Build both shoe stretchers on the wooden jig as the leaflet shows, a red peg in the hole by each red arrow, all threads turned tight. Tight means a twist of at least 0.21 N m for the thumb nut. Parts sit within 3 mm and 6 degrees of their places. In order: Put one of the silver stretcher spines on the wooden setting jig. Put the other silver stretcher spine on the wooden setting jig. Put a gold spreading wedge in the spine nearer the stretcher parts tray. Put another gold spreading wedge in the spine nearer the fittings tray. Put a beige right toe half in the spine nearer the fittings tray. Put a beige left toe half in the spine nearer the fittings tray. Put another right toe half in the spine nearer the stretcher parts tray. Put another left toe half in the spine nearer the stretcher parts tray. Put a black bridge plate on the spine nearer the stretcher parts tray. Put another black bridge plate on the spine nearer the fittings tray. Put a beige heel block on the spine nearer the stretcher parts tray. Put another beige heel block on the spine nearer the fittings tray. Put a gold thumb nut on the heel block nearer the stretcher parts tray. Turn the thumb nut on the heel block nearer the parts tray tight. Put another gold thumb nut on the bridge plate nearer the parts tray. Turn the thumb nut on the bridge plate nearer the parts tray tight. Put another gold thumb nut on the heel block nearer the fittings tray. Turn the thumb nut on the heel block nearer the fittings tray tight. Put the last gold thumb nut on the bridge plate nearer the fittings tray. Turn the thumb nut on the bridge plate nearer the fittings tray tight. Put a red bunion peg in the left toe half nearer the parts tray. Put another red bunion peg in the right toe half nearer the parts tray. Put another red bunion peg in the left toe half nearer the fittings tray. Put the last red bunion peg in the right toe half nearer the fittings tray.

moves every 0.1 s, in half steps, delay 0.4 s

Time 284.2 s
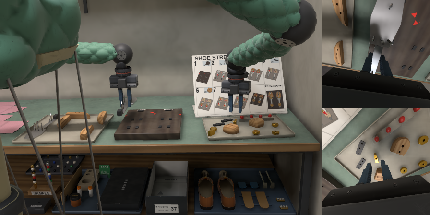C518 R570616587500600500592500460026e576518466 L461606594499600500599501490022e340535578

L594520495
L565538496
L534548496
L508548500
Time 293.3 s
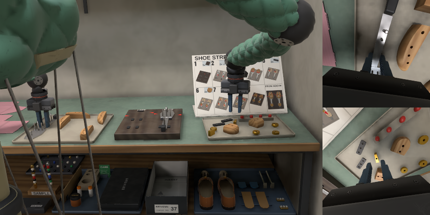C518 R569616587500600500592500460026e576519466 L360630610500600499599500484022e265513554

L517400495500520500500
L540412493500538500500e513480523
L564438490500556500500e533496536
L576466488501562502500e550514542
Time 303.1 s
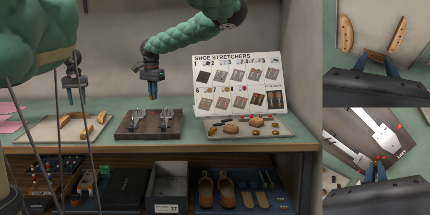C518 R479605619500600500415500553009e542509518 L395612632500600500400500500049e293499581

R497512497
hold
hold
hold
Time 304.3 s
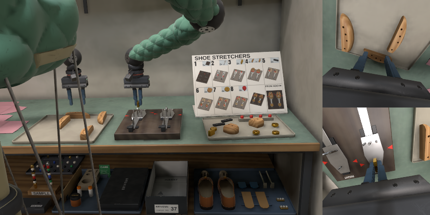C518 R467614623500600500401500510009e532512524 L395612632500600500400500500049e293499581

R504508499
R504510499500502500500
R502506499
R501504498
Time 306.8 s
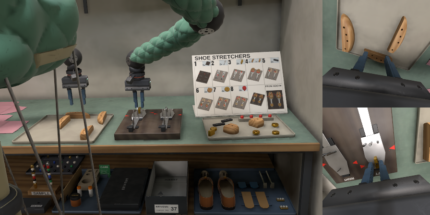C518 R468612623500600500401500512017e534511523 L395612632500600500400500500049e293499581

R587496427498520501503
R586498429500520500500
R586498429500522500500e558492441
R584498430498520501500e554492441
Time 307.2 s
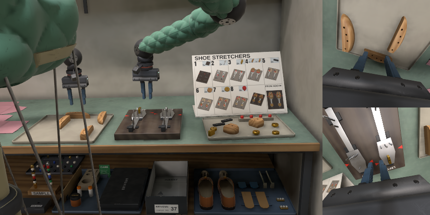C518 R482604611500600500403500524020e551506512 L395612631500600500400500500049e293499581

R582496430498520501504e549498438
R583498428500520500500e547496434
R586498429500520500500
R588500429500520500500
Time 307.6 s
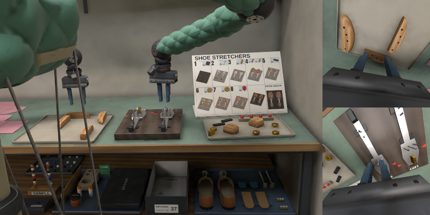C518 R501604596500600500408500538021e566504496 L395612632500600500400500500049e293499581

R584504430500520500500
R584512430500520500500
R579522433498520501500e525498443
R572542439498518501500e516504456
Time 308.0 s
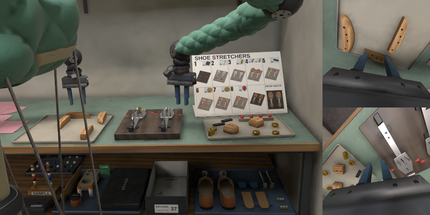C518 R519604581500600500415500552025e578502478 L395612631500600500400500500049e293499581

R558556450500516500500
R536556467499512498500
R514542485
R503522497500502500500
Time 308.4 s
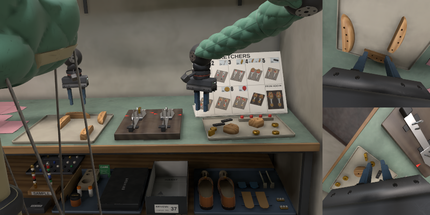C518 R536610567499600500423500564025e585501463 L395612631500600500400500500049e293499581

R499506498
hold
R499496496
hold
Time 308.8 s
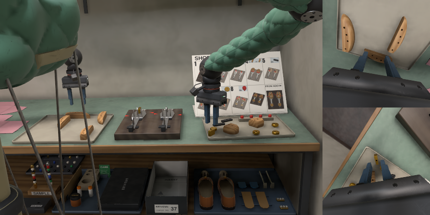C518 R541620563500600500427500568025e585505459 L396612632500600500400500500049e293499581

hold
R500516500500502500500
R498534501502506499500
R498534501
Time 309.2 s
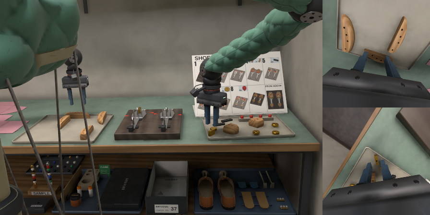C518 R541620563500600500427500569025e585505459 L396612631500600500400500500049e293499581

R499522498500502500475
R501508498500500500500
hold
hold
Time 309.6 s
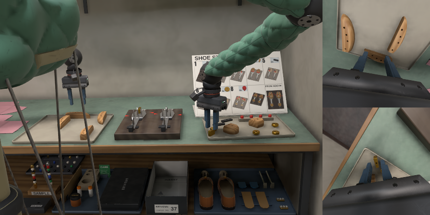C518 R541625563500600500429500570025e584508460 L396612632500600500400500500049e293499581

R499494498
R499478498
R498454499500504500500
R493428506500520500500
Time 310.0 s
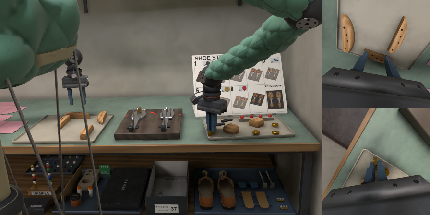C518 R541627563500600500429500570009e583508461 L396612631500600500400500500049e293499581

R485412519500538500500e503476518
R469420538500558500500e490490538
R456440557498572501500e477506557
R447458568498582501500
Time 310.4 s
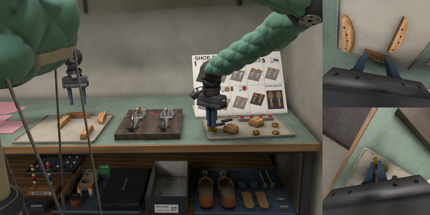C518 R541618564500600501434500575009e585505459 L396612632500600500400500500049e293499581

R447474569500582500500
R447484568500584500500
R447488568500584500500
R447492569501584498500e443532577
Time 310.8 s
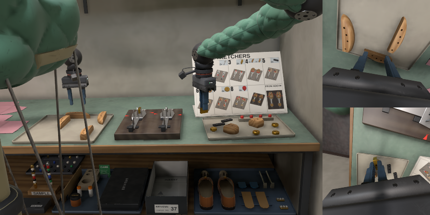C518 R532604575500600500480500598009e582504467 L395612631500600500400500500049e293499581

R449496567501582498500e441530576
R447496568502584499500e436534573
R447498568500584500500e433536570
R447500569500584500500e426534574
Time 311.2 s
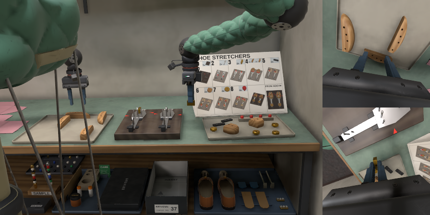C518 R521603591500600500542500591009e573511481 L395612632500600500400500500049e293499581

R449506569502584499500e423534570
R453516566502580499500e419536565
R455528559502576499500e414538563
R471534536502554499500e431532543
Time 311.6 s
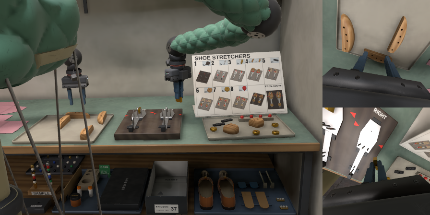C518 R509603607500600499588501548009e561517494 L395612632500600500400500500049e293499581

R484534517502534499500e450524527
R499518502502514499500
R501504498
hold
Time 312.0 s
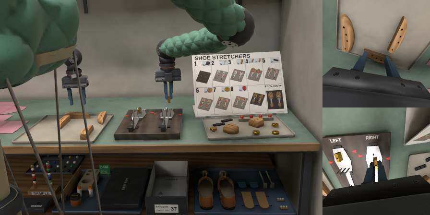C518 R500609619500600499600500497009e547524504 L395612632500600500400500500049e293499581

hold
R499502496
R499508496
R501510496
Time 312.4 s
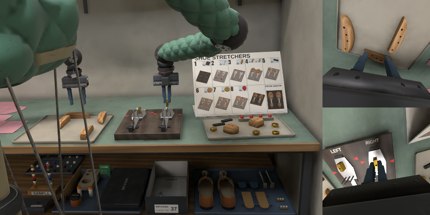C518 R499612620500600500600500491009e545525505 L395612631500600500400500500049e293499581

R501506498
R501504498
R501506496
R501514496
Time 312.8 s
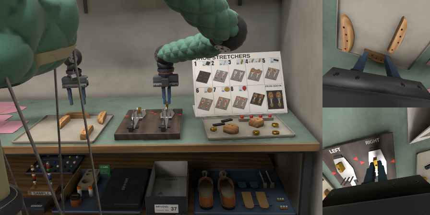C518 R499614620500600500600500491009e545526505 L395612632500600500400500500049e293499581

R501518498
R501516498
R501510498
hold
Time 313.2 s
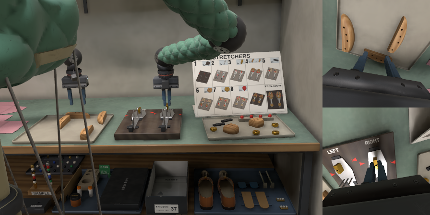C518 R499616620500600500600500491009e544527505 L395612632500600500400500500049e293499581

hold
R501500498500500500510
R501500498500500500508
hold
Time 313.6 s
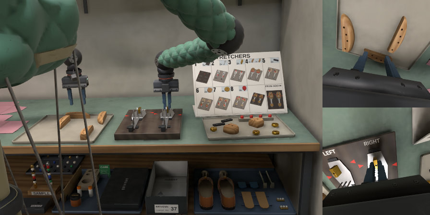C518 R499619620500600500600500491009e542528505 L395612632500600500400500500049e293499581

hold
R501492496 L503492497
R501472496 L516472497
R505450494500502500500 L536454496
R523434487500512500500 L569460494
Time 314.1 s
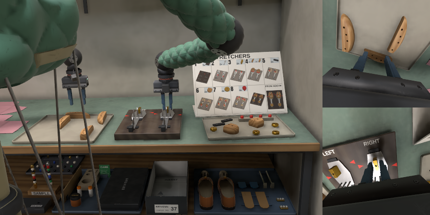C518 R499619620500600500600500491017e542528505 L395612632500600500400500500049e293499581

R546432478501524502500e534476488 L594482493e585516534
R573452466501534502500 L600512492e599528532
R593476456500542500506 L588536493
R600494450500546500500 L555548495
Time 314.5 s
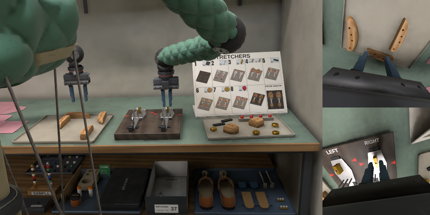C518 R500612619501600500599499489017e547526503 L401606632500600500400500500049e297498584

R596496451500546500511 L520542496
R596496451500546500500e531500458 L501524498
R598496451500546500505e531496458 L499504498
R599496453500544500500
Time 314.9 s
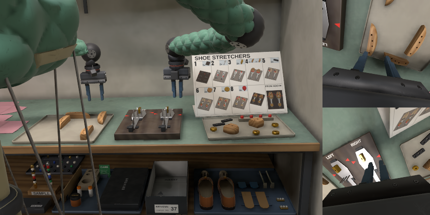C518 R517604612500600500593500463017e559523492 L421611630500600500400500500049e313504588

R599498454500544500500
R599500453500546500500 L501498498
R601502452500546500500e519498465
R595510456500544500500e515498473
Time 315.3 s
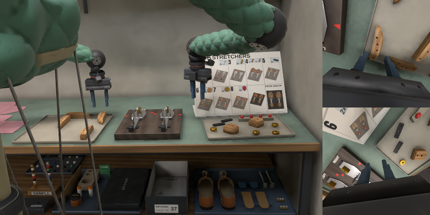C518 R538604602500600500574500433033e568522478 L422615630500600500400500500049e314506587

R588520458500542500500e508504479
R559530468500530500500
R529528485500516500500
R508518493
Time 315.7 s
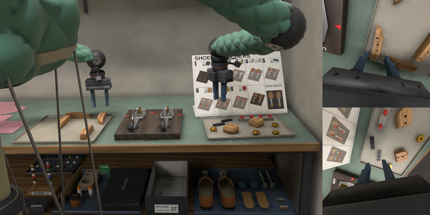C518 R560605592500600500548500412033e575521467 L422615630500600500400500500049e314506587

hold
R498498499
hold
hold
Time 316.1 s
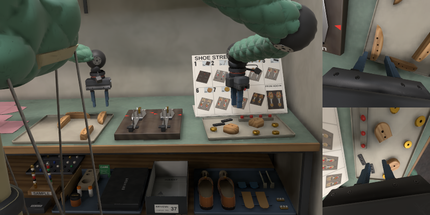C518 R571611587499600500530500405033e575523463 L422615630500600500400500500049e314506587

hold
L498496499
R498494499
R498494499500502500500
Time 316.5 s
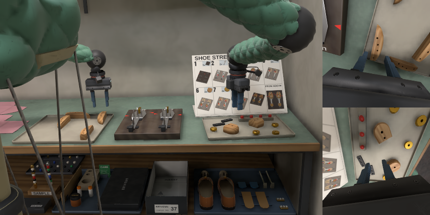C518 R571612587500600500530500405033e575523463 L422615630500600500400500500049e314506588

R498496499 L498498499
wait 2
L498518499
L498538499
L498548499
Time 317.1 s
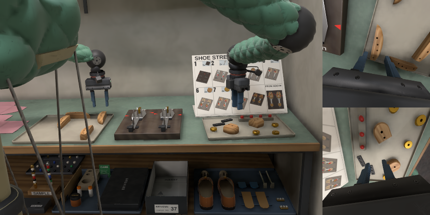C518 R571612587500600500529500404033e575523463 L422615630500600500400500500049e314506587

L498544499
L499532498e531520499
L499520496500500500460
L498508499500500500460
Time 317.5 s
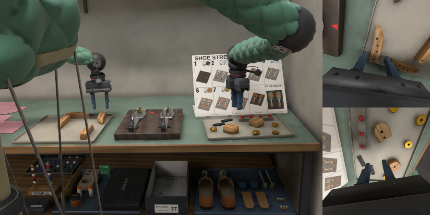C518 R571612587500600500529500404033e575523463 L422621630500600500400500500049e316510587

L498502499500500500460
L498496499502500499460
L498496499502500499490
L498496499500498500490
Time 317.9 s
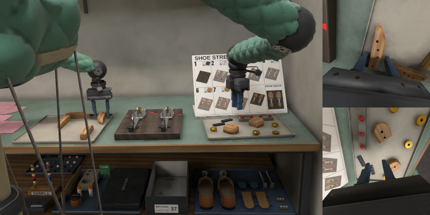C518 R571612587500600500529500404033e575522463 L422628630500600500400500500049e318512586

L499492498500498500490
L499472498500500500500
L500446500500498500500
L505418496500490500500
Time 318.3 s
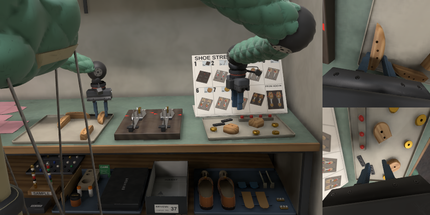C518 R571612587500600500529500404033e575523463 L422628630500600500400500500034e318512586

L515404494500476500500e502468514
L540414488500448500500e525482516
L572438481498422501500e556506515
L589466478498412501500e578526511
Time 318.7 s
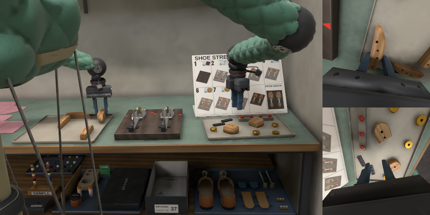C518 R571612587500600500529500404033e575522463 L422620630500600500400500497034e315508587

L592482479500408500500e585532506
L589492478500410500500e584536503
L589494476500408500500e587540500
L586496475500410500500e588540495
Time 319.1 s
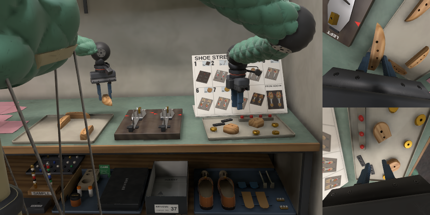C518 R571612586500600500529500404033e575523463 L433605628500600500411500454034e322506590

L585496477502410499500e591538492
L588496479502408499500e595538489
L588498479502408499500e596538485
L589498476499408498500e599538482
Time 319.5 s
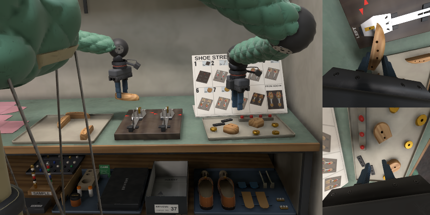C518 R571612587500600500529500404033e575523463 L453604623499600500460499408034e338513590

L589496478499408498500
L588496479502410499500
L587500477502410499500
L587502477502410499500e607528467
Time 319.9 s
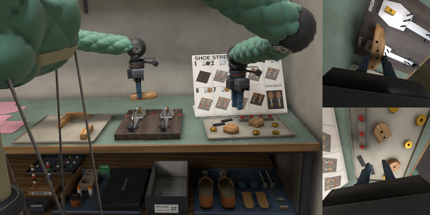C518 R571612587500600500529500404033e575522463 L473604619499600500528500404034e355521587

L581508478500414500500e605524465
L558518485500436500500e584522467
L535524490502456499500e562518471
L512514497501480498500
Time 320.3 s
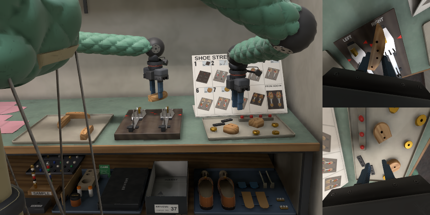C518 R571612587500600500529500404033e575522463 L493604614500600500583500444034e374527581

L499504498501494498500
hold
hold
L498500499
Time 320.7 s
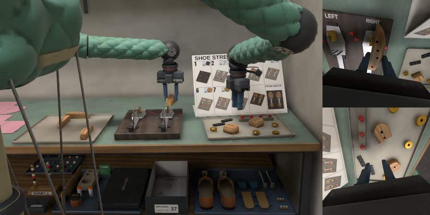C518 R571612587500600500529500404033e575522463 L505609611499600500599501483034e384531576

L498506499
L498508499
L498506499
L498504499
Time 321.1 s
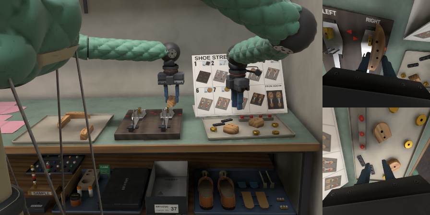C518 R571612587500600500529500404033e575522463 L505609611500600500599500484034e384531576

L498508499
L498516499
L498526499
L498526499
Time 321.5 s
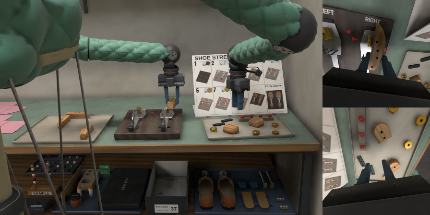C518 R571612587500600500529500404033e575522463 L505611611500600500599500484034e384532576

L498524499
L498518499
L497510497
hold
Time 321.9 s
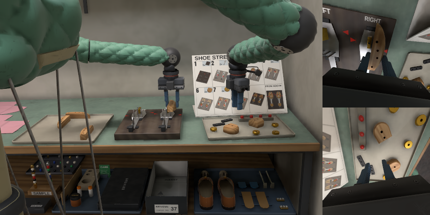C518 R571612587500600500529500404033e575522463 L505616611500600500599500484034e385534574

hold
L496498499500500500510
L496498499500500500507
hold
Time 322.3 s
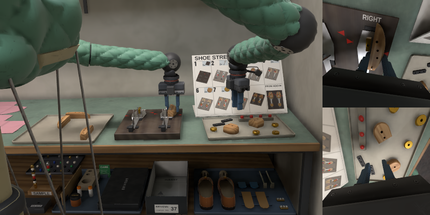C518 R571612587500600500529500404033e575522463 L505620611500600500599500484034e386535573

hold
L498492499
L498474499
L495452497e507482510
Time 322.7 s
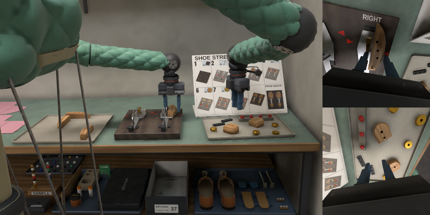C518 R571612587500600500529500404033e575523463 L505620611500600500599500484041e386536573

L481432491e487478520
L460422485e463482523
L430442475500498500500e436496517
L408472464e417508508
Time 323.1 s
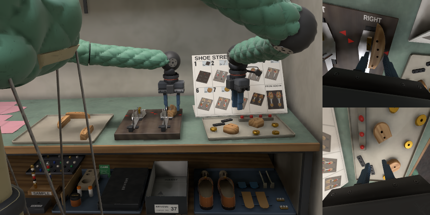C518 R571612587500600500529500404033e575523463 L504616611500600500599500484041e384534574

L398490459498496501500e411512503
L397496459498496501504e410512499
L396500457498496501500e411512495
L398500459498498501506e412508490
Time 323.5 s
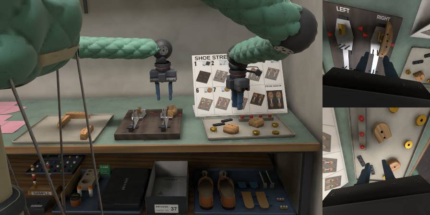C518 R571612587500600500529500404033e575522463 L491604606500600501599500485041e367532579

L396500457498498501500e411506488
L397498459500496500500e411502486
L394500458e410500485
L397500459498498501500e411496482
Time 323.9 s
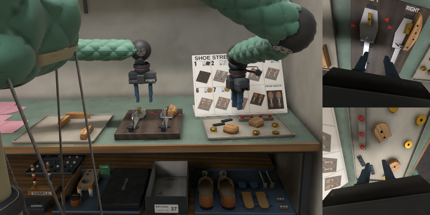C518 R571612587500600500529500404033e575523463 L469604597500600501599500487047e344534578

L397500459498496501500e415494479
L397500459e412488478
L396504457499498502500
L399510461499498502500
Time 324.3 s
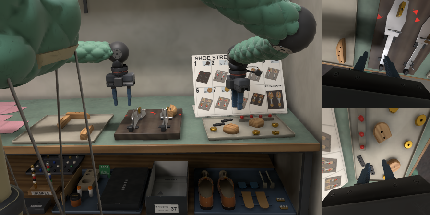C518 R571612587500600500529500404033e575523463 L447604589501600501599499489047e322534575

L406524463500496500500
L417538466
L443544477498498501500
L472540489
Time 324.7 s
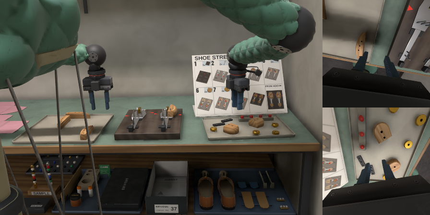C518 R571612587500600500529500404033e575523463 L425605580500600500600500492047e301531569

R500498500 L491524496
hold
hold
hold
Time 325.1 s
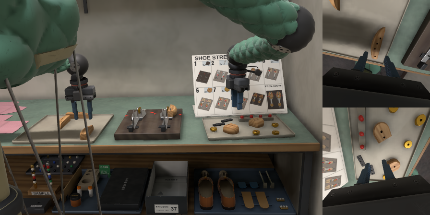C518 R571612586500600500529500404033e575523464 L413614576500600500600500493047e290531563

L499516498e514506504
L499538498e517514501
L499548498e518520497
L499546498e517520495
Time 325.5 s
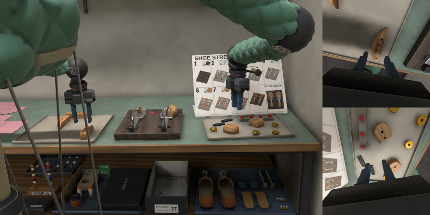C518 R571612587500600500529500404033e575523464 L413615576500600500600500493047e290531562

L499532498
L499520498
L498510499502500499500
hold
